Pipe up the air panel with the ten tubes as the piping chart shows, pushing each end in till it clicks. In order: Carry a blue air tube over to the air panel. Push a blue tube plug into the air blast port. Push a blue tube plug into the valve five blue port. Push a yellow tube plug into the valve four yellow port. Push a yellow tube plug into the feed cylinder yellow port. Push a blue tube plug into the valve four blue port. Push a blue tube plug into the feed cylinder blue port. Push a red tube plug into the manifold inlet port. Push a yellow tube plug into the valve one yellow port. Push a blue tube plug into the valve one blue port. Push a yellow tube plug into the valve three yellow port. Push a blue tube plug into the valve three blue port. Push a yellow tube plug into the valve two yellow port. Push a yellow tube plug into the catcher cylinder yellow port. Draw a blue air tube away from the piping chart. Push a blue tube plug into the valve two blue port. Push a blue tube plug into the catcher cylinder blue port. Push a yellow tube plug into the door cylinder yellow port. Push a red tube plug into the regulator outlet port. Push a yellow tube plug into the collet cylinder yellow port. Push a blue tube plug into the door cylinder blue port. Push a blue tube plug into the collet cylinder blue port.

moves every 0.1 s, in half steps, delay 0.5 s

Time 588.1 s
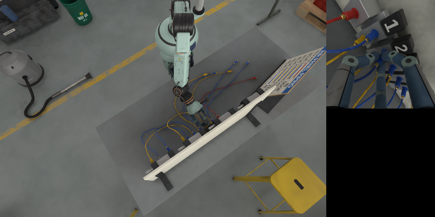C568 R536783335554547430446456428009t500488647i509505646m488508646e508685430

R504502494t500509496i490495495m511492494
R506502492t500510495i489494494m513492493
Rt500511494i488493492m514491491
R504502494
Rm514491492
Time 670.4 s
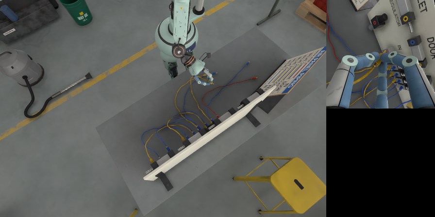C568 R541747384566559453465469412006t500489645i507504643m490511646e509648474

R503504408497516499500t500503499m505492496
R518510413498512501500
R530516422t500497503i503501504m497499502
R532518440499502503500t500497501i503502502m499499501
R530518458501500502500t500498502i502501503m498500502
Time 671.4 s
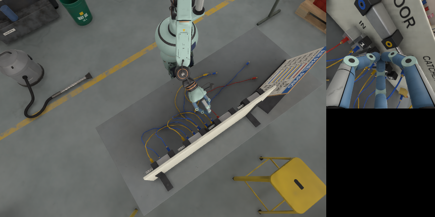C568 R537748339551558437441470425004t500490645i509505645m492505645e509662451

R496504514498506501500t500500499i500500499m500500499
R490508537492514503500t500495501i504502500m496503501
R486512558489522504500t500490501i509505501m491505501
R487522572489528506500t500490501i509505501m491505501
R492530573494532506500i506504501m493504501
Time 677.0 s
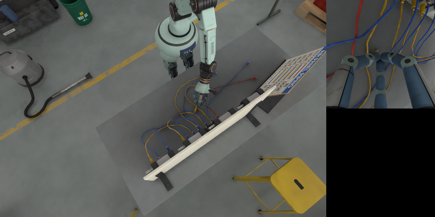C568 R533791370484576437407467485002t500490646i507504645m492504645e531668448

R500500500t500501500i498499499m502499499
R500502511496506501500t500499500i499500499m500500499
R497510529490512501500t500496500i504502500m497502500
R496520542485520501500t500492501i508505501m493505501
R493526545482524502500t500492501i509505502m492505502
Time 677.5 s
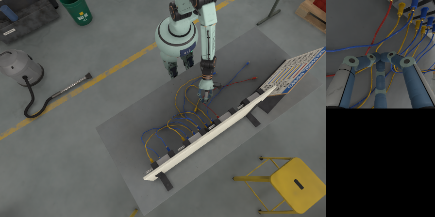C568 R540789373494575434411467470000t500491645i506503645m493504645e531665452

R487534536480526505500
R483540523482526504500
R483536512487520505500i501501500
R486530507489516504500
R491518503492510503500
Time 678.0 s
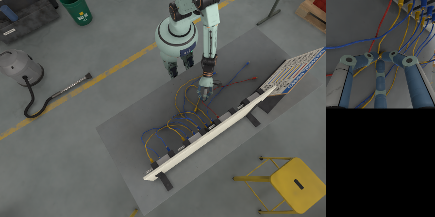C568 R539791379486570430408464482012t500485646i511506646m489507645e535666452

R496508501
hold
hold
R492500484t500505500i496497500m504497500
R485502465
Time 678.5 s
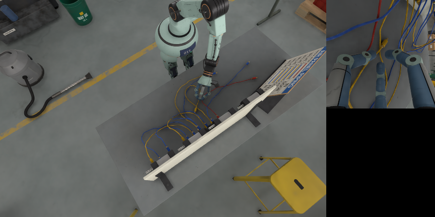C568 R534800384470560426408460505020t500482646i516509647m484509647e545677446

R478508449i496497500m505497500
R475512441i497499499m503499499
R476516445t500505498i493497497m507497497
R480520454t500501500i497499499m503499499
R486524471t500504498i495497497m505497497
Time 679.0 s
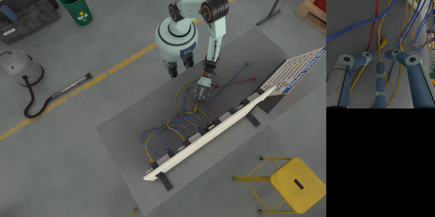C568 R533800381469559425409460506017t500484646i514508647m486508647e545679445

R493522487t500498501i503501501m497501501
R499514496t500501499i499499499m501499499
R498506501t500504499i495497498m504496498
R489504504t500506497i491495495m508494495
R477502506
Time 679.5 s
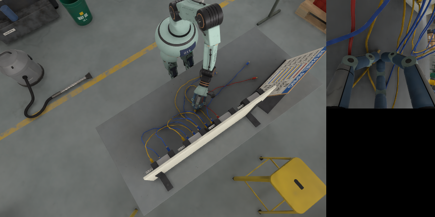C568 R527805368469559425409460506004t500489646i508505645m492505645e539684438

R467502509i494497497
R463502511m507493496
R465502510
R472498510
R486484514t500501499i499500499m502496497
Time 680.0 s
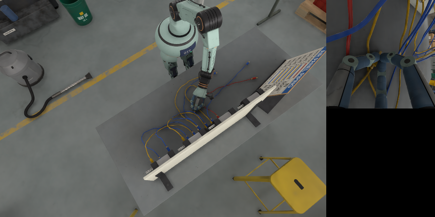C568 R525807367469559425409460506001t500490645i506503644m494507645e538687436

R501470521t500493501i508506501m493501500
R513468536t500487502i513509503m487506502
R520478550t500488502i512508503m487507503
R521490548i508505502m491505502
R517498536
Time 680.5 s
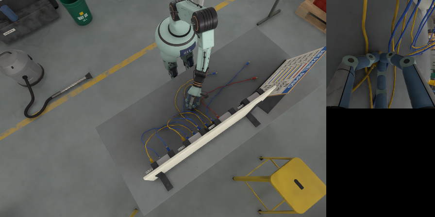C568 R517806370469559425409460506000t500491645i506502644m494506645e533685435

R507500521
hold
hold
hold
R500504489500508500500
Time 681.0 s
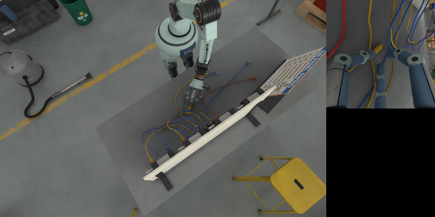C568 R521801380469559425409460506028t500477647i518511647m481511647e536679441

R502510480500516500500
R503510480500518500500
R504508486500516500500
R502504493
hold
hold
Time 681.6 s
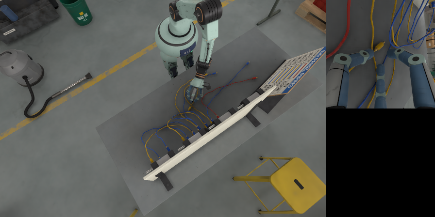C568 R522801381467559426409460508030t500477647i519511647m480512647e538679441

R492504488500502500500t500503499i497498499m504498499
R485508476t500506498i493496497m508495497
R480518469t500502499i497499499m503498499
R484526472t500504499i495497498m505497498
R490528482t500498502i503502502m497502502
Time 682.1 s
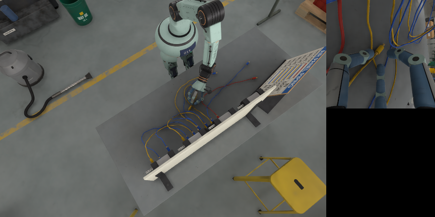C568 R522803378460559430410460518030t500477647i519511647m480512647e540682440

R495524493t500502502i499499502m502499502
R497518499t500501502i499499502
R496518499t500501502i496498500m503497500
R494518500t500497501i498499499m501497499
R492518501t500501500i494497497m505494497
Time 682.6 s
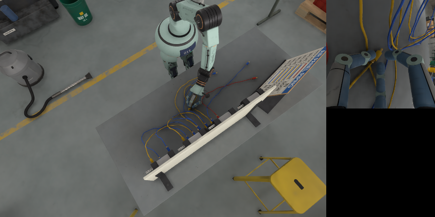C568 R518806372459559430410460519019t500481645i515509645m485509645e538686436

Rt500503499i491495495m509491495
Rt500505499i490494495m510490494
R492514503t500504499
R492510503
hold
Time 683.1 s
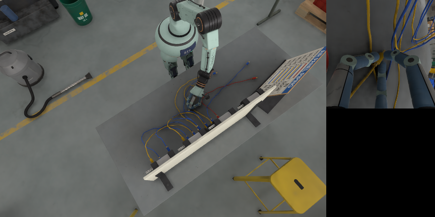C568 R519808371460558429410461519012t500488645i513508646m488510647e538688435

R492510503
hold
hold
hold
R492508503
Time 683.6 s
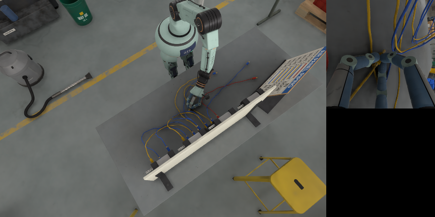C568 R519808371460558429410461519005t500489644i506503643m490510646e538688435

R494504502
R494500502
R494494502
R496484501
R501468502t500505498i499500500m507492496
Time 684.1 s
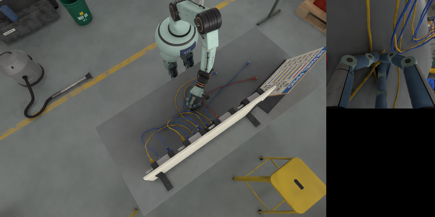C568 R519808371460558430410461519005t500489644i506503643m490510646e538688435

R502456506t500504499i500501501m505493497
R503452508
R502456506
R501474504t500503498i502501500m503494497
Ri503502501m502495498
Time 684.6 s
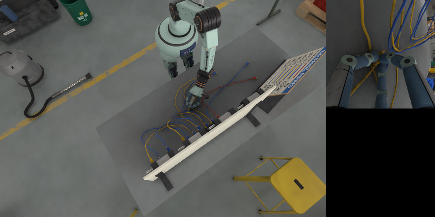C568 R518806371459559430410460519004t500488645i504502642m491509646e537686436

Rt500502499
Rt500503499
R501498502
R505482509499492503500
R508464516499482503500
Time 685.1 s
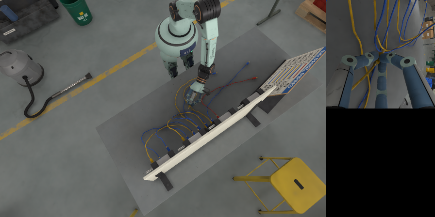C568 R519795373459559430410460518005t500487646i505503643m491509646e536677442

R510450522498474501500
R511438524496468501500
R509436520496466501500
R507436514497466499500t500505498i499499500m503495498
R505438507499466496500i498499499m504495497
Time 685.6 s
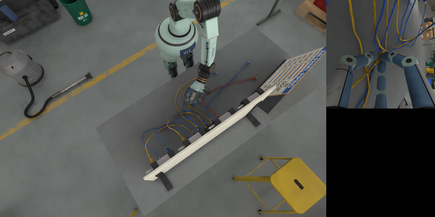C568 R519794373460558429410459516008t500486646i508504644m491508646e535675443

R503440501499466496500t500506497i497498499m505494497
R502442493499464496500t500506497i497498498m506493496
R502444487501464496500i498499499m505494497
R502446480502464493500m506493496
R503446473502464493500t500507497i498499499
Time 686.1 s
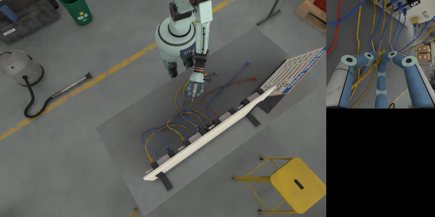C568 R522778378482556419409459492007t500486646i508504644m491508646e527661456

R504450465502466495500
R507450453502466495500t500506497i499500499
R511456441504464492500t500504498i500501500m504493497
R515462433504464494500t500505497i499500499m505493496
R521470421505466496500t500505498i500500501m504493497
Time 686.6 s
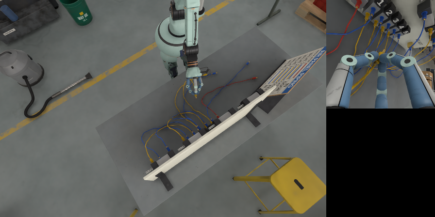C568 R524762376511556418415462463005t500487646i505503643m492509646e515651468

R529480413505472496500t500504498i501501501m503494498
R536496415504480499500i502501501m502494498
R540508422504486499500i501501500m503494497
R536516439503494501500t500505498i499500500m505493497
R530516458t500506497i498499499m506493496
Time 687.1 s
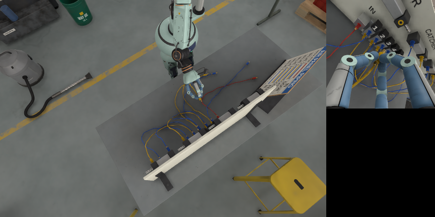C568 R526748362539556427430467437004t500487646i505503642m492509646e509651467

R518510479500500500500t500507497i497498498
Rt500506497i499499499m504493496
Rt500503498i502501501m501495498
Rt500502499i503502502m500495499
Rm501495499
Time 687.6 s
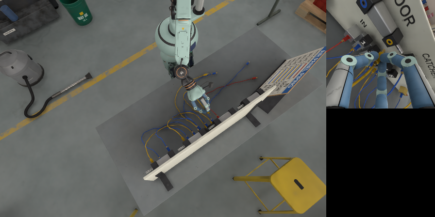C568 R536748341551558437441470425006t500487646i506503643m491509646e509662451

hold
hold
hold
R504494494503502501500
R507490489m503497498
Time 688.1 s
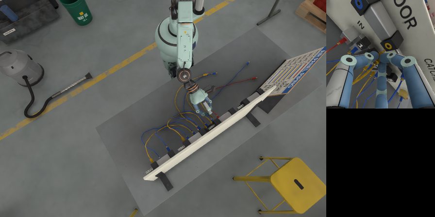C568 R538749338551558437441470425006t500486646i506503643m491509646e510664449

R509494488
R507498489501500502500
R504500492
hold
hold
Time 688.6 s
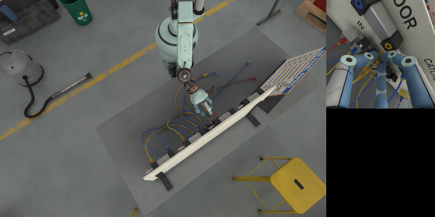C568 R538748338550559437440471425008t500486646i507504644m490508646e510663449

hold
R500502500m503497498
R502504499t500504499
hold
R501500497
R501500496
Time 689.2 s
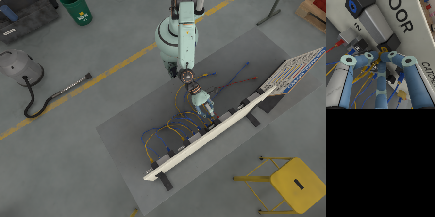C568 R540747335550560437440471425007t500486646i508504644m490508646e511664448

R503500497
R503500497
R503498497
R503500497i499500500m502496499
R503500497t500498501i503502502m497500502
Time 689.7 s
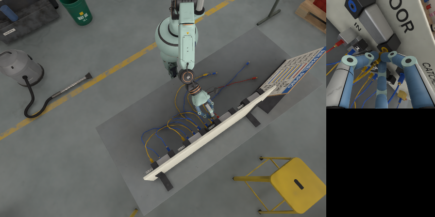C568 R540748335550560437440471425007t500487646i508504644m491509646e511665448

hold
hold
hold
hold
hold
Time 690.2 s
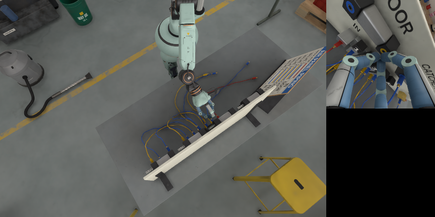C568 R541748334550560437440471425002t500490645i508504644m493505645e511665447

R490504525496504499500t500494500i506503500m494503500
R478510552490510501500
R472516578486516503500
R473526592484520503500
R481538590486526503500
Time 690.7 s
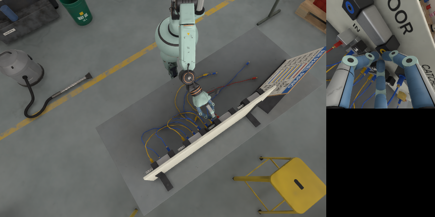C568 R541748334550560437440471425008t500488646i510506646m490506646e511665447

R491548584486530503500
R499554577491534503500
R503554569493538505500
R507552561498538505500
R510550552499538504500
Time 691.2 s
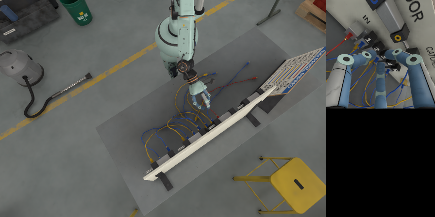C568 R535753352540553425432462437020t500482646i516509646m484509646e511658457

R513546542503540503500
R513544536505540502500
R513542531507538502500
R514542527508538499500
R513544519509538497500
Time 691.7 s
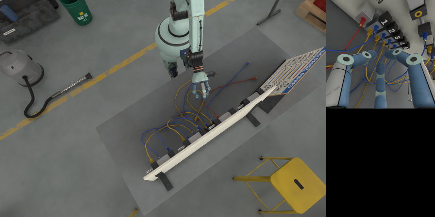C568 R535767371512549414417457464021t500482646i516509646m484509646e520657460

R512550511509538497500
R508562493510532499500
R504572475509526497500
R499564466508516497500
R498548469504508499500
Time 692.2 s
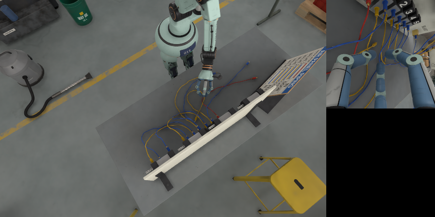C568 R537779380482554418410458492021t500482646i516509646m484509646e535662457

R498526482
hold
hold
hold
hold
